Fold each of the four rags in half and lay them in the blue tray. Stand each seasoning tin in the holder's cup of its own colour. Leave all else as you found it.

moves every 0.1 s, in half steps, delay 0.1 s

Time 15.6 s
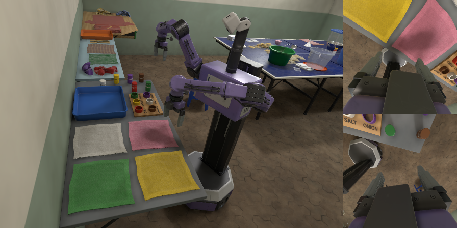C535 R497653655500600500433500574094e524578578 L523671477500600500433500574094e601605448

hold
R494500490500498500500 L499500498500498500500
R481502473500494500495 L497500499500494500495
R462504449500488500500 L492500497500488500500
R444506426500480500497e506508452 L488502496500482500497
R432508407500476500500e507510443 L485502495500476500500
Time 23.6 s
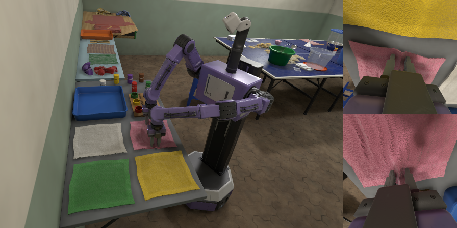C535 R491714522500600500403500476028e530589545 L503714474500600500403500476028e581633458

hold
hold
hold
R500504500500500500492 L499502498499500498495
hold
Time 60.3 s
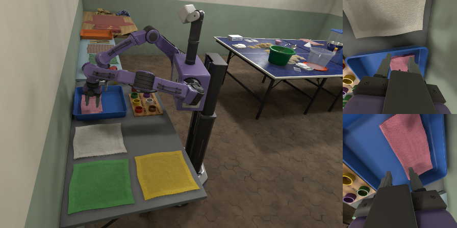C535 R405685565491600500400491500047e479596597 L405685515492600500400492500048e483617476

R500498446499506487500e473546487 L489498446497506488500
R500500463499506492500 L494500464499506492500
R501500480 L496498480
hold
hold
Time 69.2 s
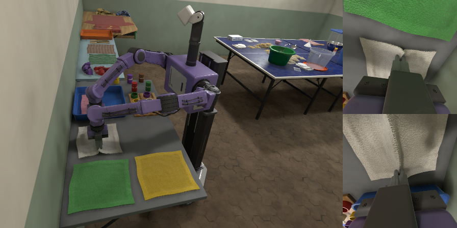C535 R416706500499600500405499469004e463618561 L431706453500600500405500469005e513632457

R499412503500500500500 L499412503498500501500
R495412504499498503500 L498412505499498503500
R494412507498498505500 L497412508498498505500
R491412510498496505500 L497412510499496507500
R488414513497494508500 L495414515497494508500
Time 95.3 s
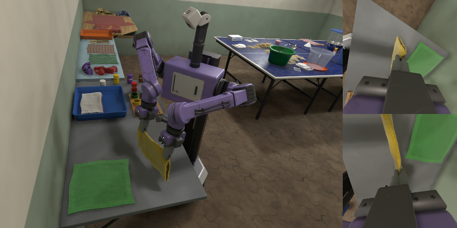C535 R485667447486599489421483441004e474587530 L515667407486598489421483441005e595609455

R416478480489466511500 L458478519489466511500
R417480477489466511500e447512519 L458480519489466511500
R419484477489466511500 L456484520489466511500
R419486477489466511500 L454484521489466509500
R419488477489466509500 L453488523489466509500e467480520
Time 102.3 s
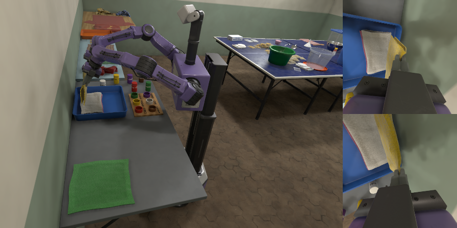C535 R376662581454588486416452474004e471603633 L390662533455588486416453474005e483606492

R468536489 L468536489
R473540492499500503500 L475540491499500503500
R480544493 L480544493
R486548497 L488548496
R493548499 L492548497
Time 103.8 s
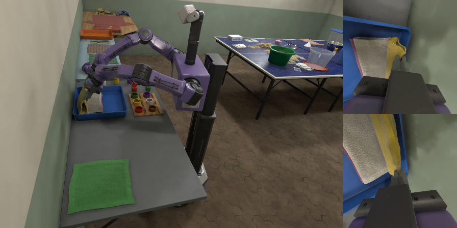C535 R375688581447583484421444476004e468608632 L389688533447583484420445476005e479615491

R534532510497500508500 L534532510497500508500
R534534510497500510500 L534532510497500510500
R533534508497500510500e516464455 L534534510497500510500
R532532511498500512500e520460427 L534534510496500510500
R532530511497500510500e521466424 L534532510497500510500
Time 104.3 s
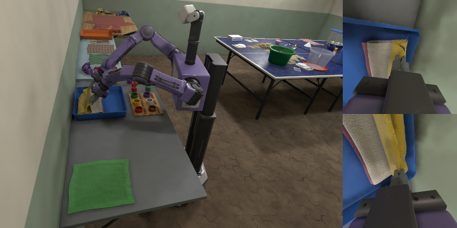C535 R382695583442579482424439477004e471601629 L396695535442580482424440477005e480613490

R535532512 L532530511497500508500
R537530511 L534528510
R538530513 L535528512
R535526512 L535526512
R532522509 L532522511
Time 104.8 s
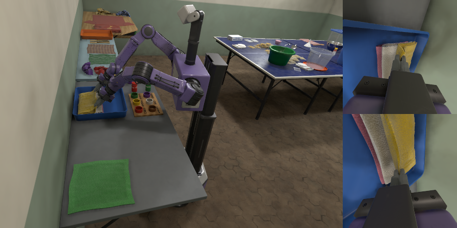C535 R389701585439577481426436477004e472599627 L403701537439577481427436478005e480613492

R524514505 L526516507
R517510504 L521512504
R510506503 L512508502
hold
hold
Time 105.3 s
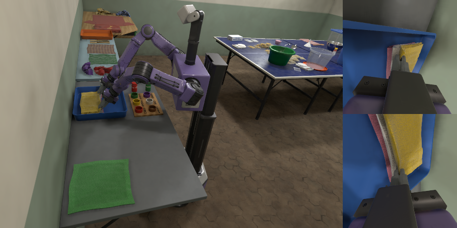C535 R394704586439577481427436478004e472602635 L408704539439577481427436478005e480613493

R502500499
hold
hold
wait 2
R503496501500500500510 L503496501500500500510
R505494502500500500520 L505494502500500500520
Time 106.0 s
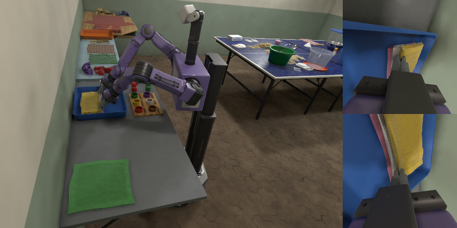C535 R394705586439577481427436477004e472602635 L409705539439577481427436478005e480613493

hold
L504496500
hold
hold
hold
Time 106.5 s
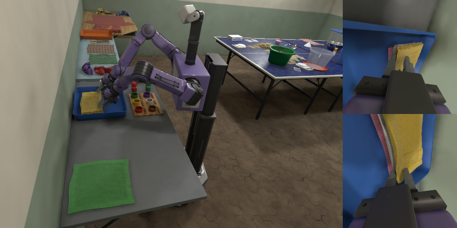C535 R395704587439577481427436477024e472601636 L409704539439577481427436478025e480612492

R502496499 L503498501
R512486504 L512488504
R524472505 L522474506
R532452509500502496500 L527452508503502497500
R533436508503504492505e551426460 L527434508503504490505
R525436507505510485500e538454502 L516436502506508483500
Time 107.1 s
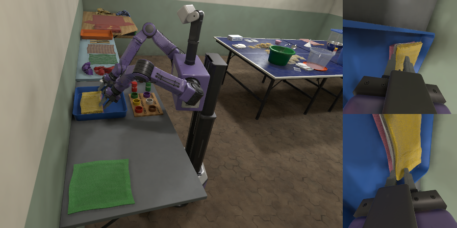C535 R397701588439577481426436478024e475598636 L412701540439577481426436478025e481610492

R519448505507512475503e521482526 L503448497507512475504
R517464504506514467500e507504538 L491462495507514469500
R518472501506516463504e499510524 L484470498507516465503
R520474492506518461500 L485474489506518463500
R525474481506520461503 L487474479506520463504
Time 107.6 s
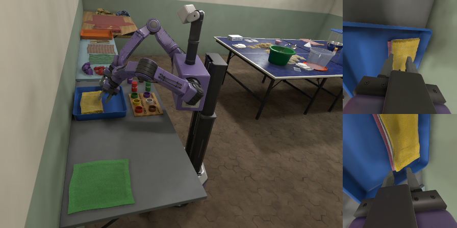C535 R401690589451586490416450482036e480592638 L413690540452587489415451481037e484606485

R528476463504520462500 L488476460507522465500
R530478442504522462503 L489478442505524465500
R531480423503522464500 L490480422504524466500
R533484407502522467500 L493484408502522469504
R532486398499520472500 L496486400501520471500
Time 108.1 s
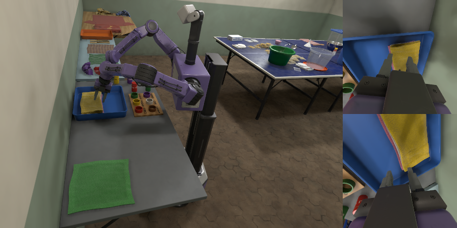C535 R407685581474597498404474494042e476595633 L410685531474597498404474493041e484610478

R531490395498518475504 L497488398500520474500
R531492395497516477500 L497490398499518477500
R529494395498516479500e482530425 L499494397498518479503
R527496403498514484500e486530428 L499496403498516484500
R523498413498514486500e490530437 L500498416497514486500
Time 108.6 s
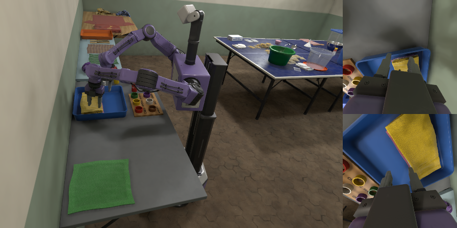C535 R413683560492600500401492507046e473599616 L410683511492600501401492507048e486612471

R518498432498510490500e495524450 L501498435498510490500
R513498452499508492500e496520463 L501498454499508492500
R508500471 L499498472
R505500485
L500500494
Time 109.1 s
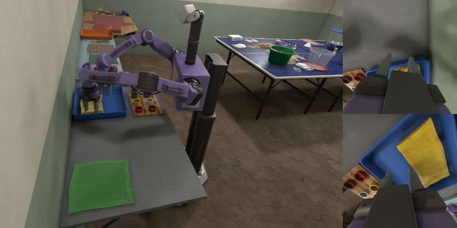C535 R417683547500600500401500514046e471603606 L410683498500600501401499514048e487613468

hold
hold
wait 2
B500500503
B500500509
B500500517
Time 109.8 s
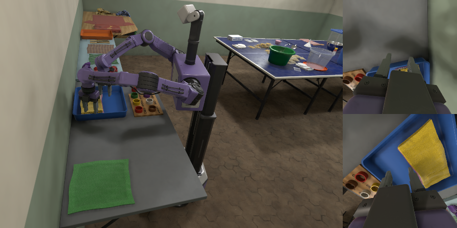C535 R417683546500600500401500514046e471604605 L410683496500600500401500514048e488613467

L502500499 B500500524
R501500497 B500500530
R501500497 L501500497 B500500536
B500500542
L501500497 B500500548
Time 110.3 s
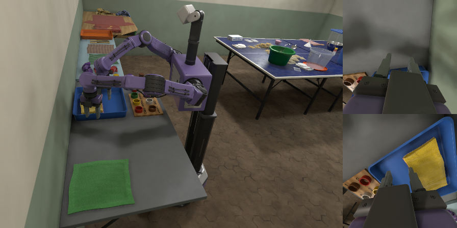C535 R419683533500600500400500505046e468604597 L417683483500600500400500505048e497613461

R501500497 B500500553
B500500558
L502500499 B500500563
B500500568
R502498499 B500500572
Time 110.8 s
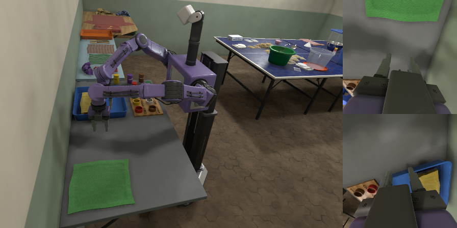C535 R428683506500600500401500485046e463604579 L436683457500600500401500485048e518613451

L502498499 B500500575
B500500578
B500500581
B500500584
B500500586
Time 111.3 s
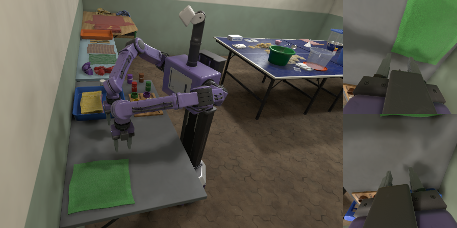C535 R449683473500600500409500458046e462604552 L470683427500600500409500458048e551613445

B500500587
L503500501 B500500587
R500500500 B500500588
B500500588
L500498500499498498500 B500500587
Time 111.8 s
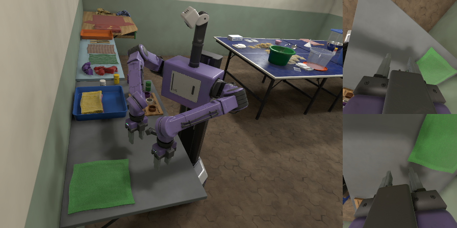C535 R483683443500600500427500432046e471604523 L517683407500600500427500432048e589613449

B500500585
B500500584
L499500503500500500500 B500500582
B500500579
B500500575
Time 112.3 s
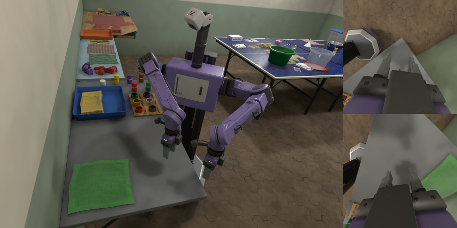C535 R524683427500600500452500412046e487604498 L567683403500600500452500412048e622613465

B500500572
B500500568
B500500563
B500500558
L497498499 B500500553
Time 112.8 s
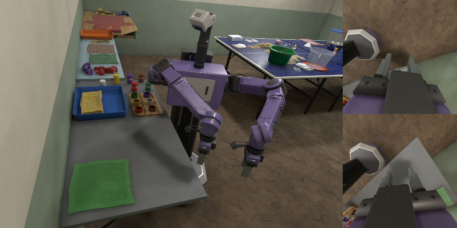C535 R560683423500600500476500403046e506604483 L608683411500600500476500403048e645613485

B500500548
R498500501 B500500542
B500500536
R496500500 B500500530
L497500499 B500500524
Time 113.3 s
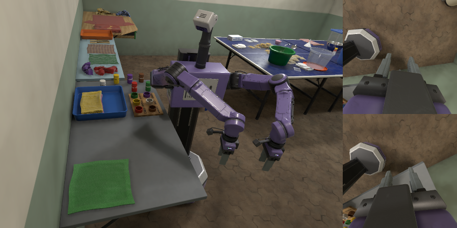C535 R584683425500600500493500400046e521604476 L633683422500600500493500400048e657613501

B500500517
L497500499500502500500 B500500510
L497500499 B501500504
R498498501 B508500500
B520500499
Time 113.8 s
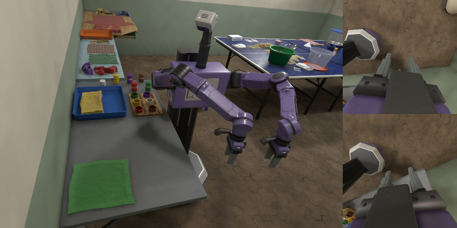C535 R591683427500600500498500400046e525604473 L641683426500600500498500400048e660613506

R500502496 B534500499
B545500499
B554500498
B561500498
B564500499
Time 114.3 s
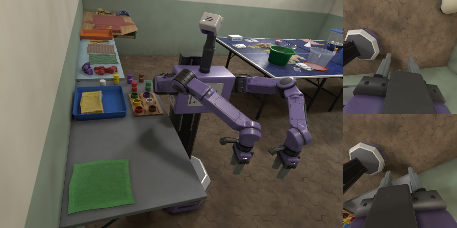C535 R595683409500600500498500400046e530604456 L645683408500600500497500400048e664613488

B564500499
B560500499
B554500499
B545500499
B534500499
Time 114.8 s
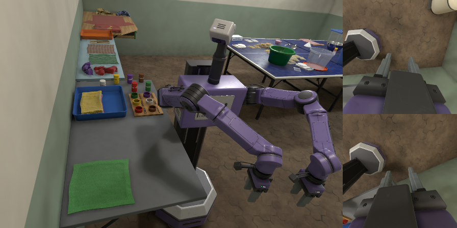C535 R602683377500600501498501400046e537604424 L652683376500600501497500400048e672613456

B520500499
hold
B500500495
B499500488
B500500478
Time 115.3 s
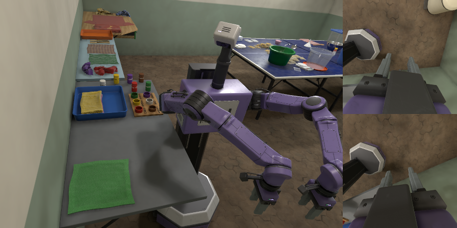C535 R604683368500600500497500400046e539604415 L653683366500600500496500400048e674613446

R496502495 L498502494 B500500470
L496502495 B500500462
B500500455
B500500448
B500500441
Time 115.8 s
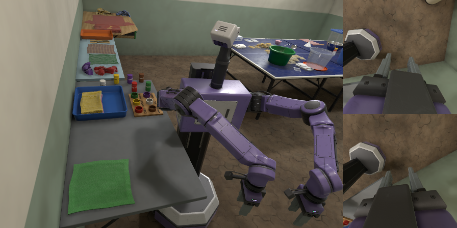C535 R587683365500600500485500401046e528604420 L636683357500600500485500401048e666613435

B500500435
R497500499 L497500499 B500500430
B500500426
B500500422
B500500419
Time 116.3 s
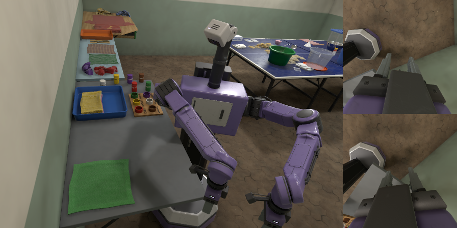C535 R553683365500600500462500408046e509604432 L599683346500600500462500408048e646613414

R498500501 B500500417
B500500415
L498500501 B500500414
B500500414
B500500416
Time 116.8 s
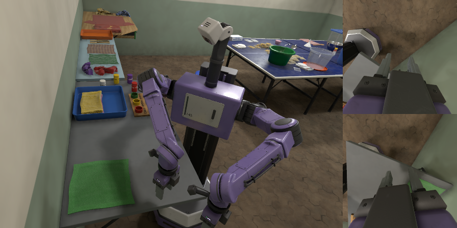C535 R511683377500600500436500423046e490604455 L549683345500600500435500424048e615613395

B500500417
B500500420
B500500423
B500500428
B500500433
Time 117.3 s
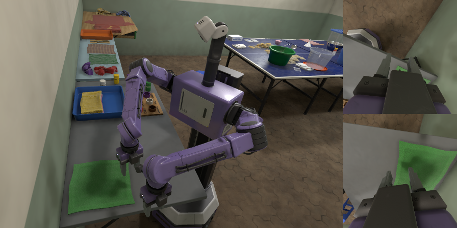C535 R476683401500600500416500446046e479604481 L503683359500600500416500446048e580613387

R502500499 L502500499 B500500438
L504500498 B500500444
B500500451
R502500499 B500500459
B500500466
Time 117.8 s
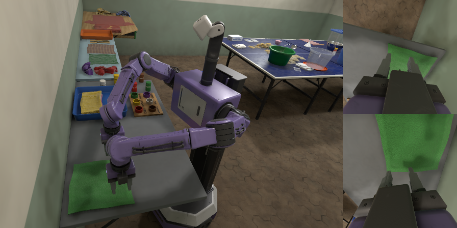C535 R456683424500600500406500466046e476604502 L473683377500600500406500466048e555613388

L502498499 B500500474
B500500482
R503498497 L503500497 B500500490
L503500497
hold
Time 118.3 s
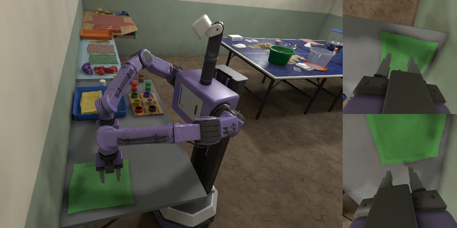C535 R449683434500600500403500474046e476604510 L462683386500600500403500474048e545613390

hold
hold
hold
R490510497 L490510497
R481522490 L481522490
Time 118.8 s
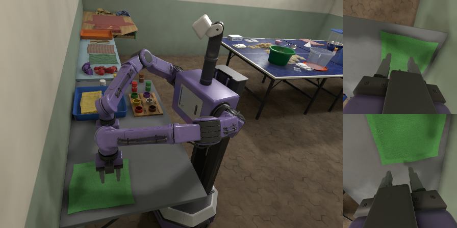C535 R449683434500600500403500474046e476604510 L462683386500600500403500474048e545613389

R466542486 L466542486
R456558481 L456558481
R456572481 L456572481
R461580484 L461578484498500501500
R471584488 L471582488
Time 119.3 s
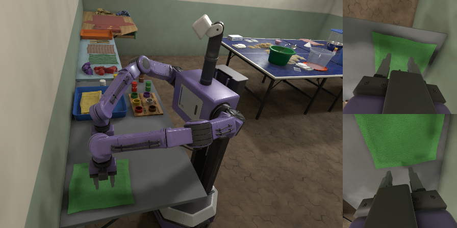C535 R443691431501600500403501474046e474612505 L456691383500600501403501474048e538620392

R482586492 L482584492
R492580497 L492580497
R497568499 L497570499
R500550500 L500552500
R500536500 L500536500
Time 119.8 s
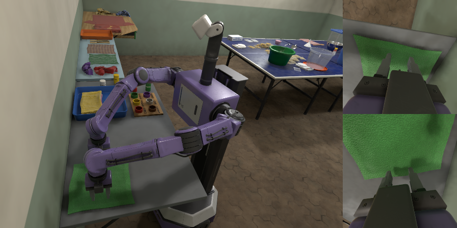C535 R439708429501600500403501474046e473624501 L452707381500600500403500474048e532631395

R500524500 L500524500
R500520500 L500518500
R500516500 L500514500
R500512500 L500512500
R500508500
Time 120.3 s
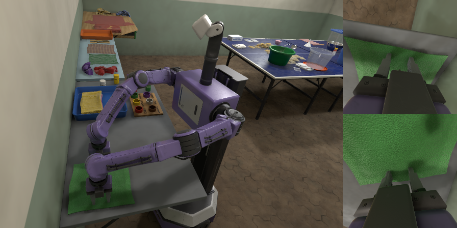C535 R439713429500600500403500474046e473628500 L452713381500600500403500474048e531635395

hold
L500504500
hold
hold
R500504500500500500494 L500504500500500500493
hold
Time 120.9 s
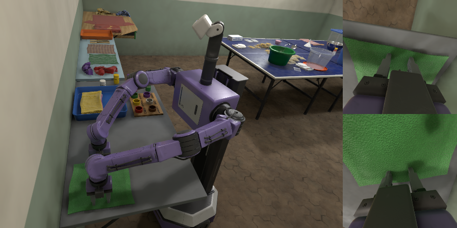C535 R439714429500600500403500474046e473628500 L452714381500600500403500474048e531635395

R500502500500500500497
hold
R500502500500502500494 L500504500502500499492
hold
R500504500500500500497 L500504500500500500497
